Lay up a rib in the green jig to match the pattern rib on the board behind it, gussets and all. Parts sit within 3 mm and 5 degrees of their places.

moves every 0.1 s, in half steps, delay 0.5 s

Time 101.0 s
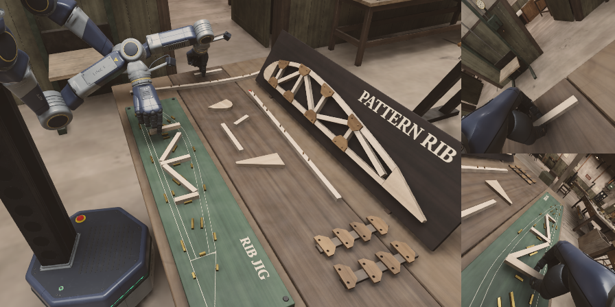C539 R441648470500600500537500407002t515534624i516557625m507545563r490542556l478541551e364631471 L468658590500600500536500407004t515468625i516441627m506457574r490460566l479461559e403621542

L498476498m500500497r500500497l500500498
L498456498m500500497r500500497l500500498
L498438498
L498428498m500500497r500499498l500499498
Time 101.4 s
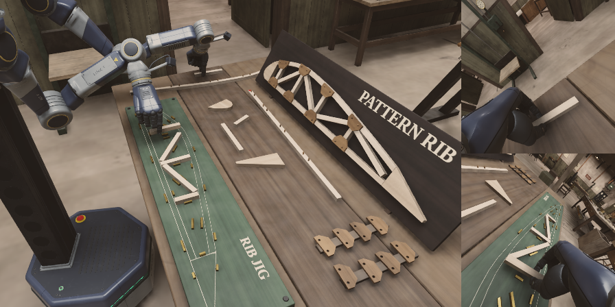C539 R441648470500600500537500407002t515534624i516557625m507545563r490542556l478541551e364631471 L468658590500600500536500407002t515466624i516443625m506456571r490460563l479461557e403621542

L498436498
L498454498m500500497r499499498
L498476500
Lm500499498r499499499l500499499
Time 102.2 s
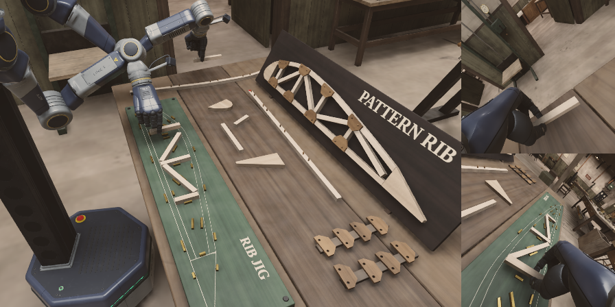C539 R441648470500600500537500407002t515534624i516557625m507545563r490542556l478541551e364631471 L468641590500600500536500407002t515466624i516443625m506456565r490459557l479459552e407617543

R496518498500506500500e488494510
R498510498500506500500e494492512
R498510498e494494510
R498514498t502513496i502487495e492496506
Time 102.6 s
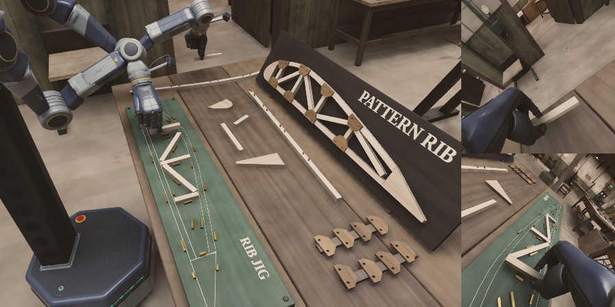C539 R441648470500600500537500407002t515534624i516557625m507545563r490542556l478541551e364631471 L468640590500600500536500407002t515466624i516443625m506455563r490458556l478458551e407617543

Rt501504499i501496499e496498504
R498502498t500499500i500501500
Rt500498500i500502500
Rt500497500i500503500
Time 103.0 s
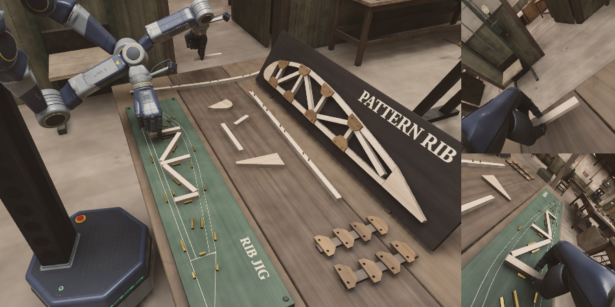C539 R441652470500600500534500406002t515534624i516557625m507545563r490542556l478541551e362630472 L468640590500600500536500407002t515466624i516443625m506455563r490457556l478458551e407617543

Rt500496500i499504500
Rt500496500i499506500m500499505r500500503l500499501
Rt500499500m500499504r500499504l500498505
Rm500499508r500498507l500499504
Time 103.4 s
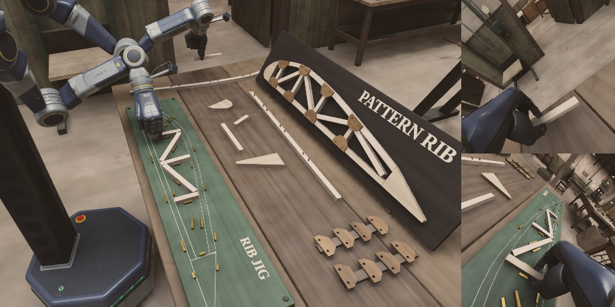C539 R441654470500600500534500406005t515532624i516559626m507545563r490542556l478541551e361630473 L468640590500600500536500407002t515466624i516443625m506455563r490457556l478458551e407617543

Rl500499503
R498494498m500501504r500500504l500500502
R500472498m500500502r500500502e498482526
R508450498500492498500t500499500m499500502r500500502l501500502e498466546
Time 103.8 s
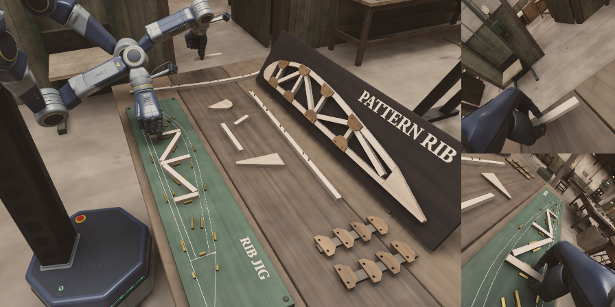C539 R441654470500600500534500406011t515528624i515564626m507544565r490542558l478541552e361630473 L468640590500600500536500407002t515466624i516443625m506455563r490457556l478458551e407617543

R536448498500470500500m499500502e512474536 L498498498
R566460496500448500500t500498500i500501500m500500502r500500501l500500502e532490516
R584478492500436500500t500499500r500500501l500500502e540500500
R590492492502430498500t500499500i500501500e544504494 Lt503483494
